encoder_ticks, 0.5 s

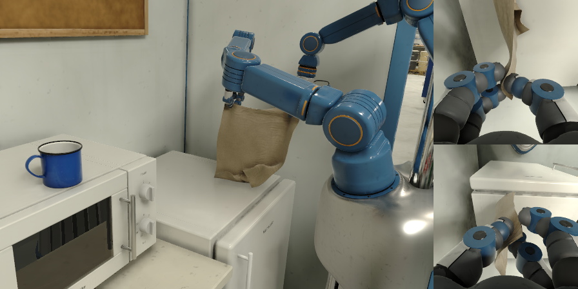R joints -33 40 5 94 -20 56 -86, 427 105 1146, 3 9 -100, -71 70 4, 0, tips 0 -2 115, 16 23 115, -19 11 121. L joints 36 66 81 66 90 -100 160, 602 281 1137, 7 11 -99, -71 71 2, 0, tips 0 9 112, 16 -10 114, -16 -9 114. Torso joints 287. Camera -715 722 1426, 91 -27 -31, -27 -96 5
1667,2504,2104,3116,1826,2681,1073,0,0,-2,115,16,23,115,-19,11,121,2452,2801,2964,2794,3073,912,3869,0,0,9,112,16,-10,114,-16,-9,114,287

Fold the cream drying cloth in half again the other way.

1646,2463,2112,3001,1830,2848,1057,0,0,5,109,15,22,115,-15,-1,115,2353,2724,2930,2659,3123,872,3805,0,0,8,111,15,-9,114,-15,-8,114,286
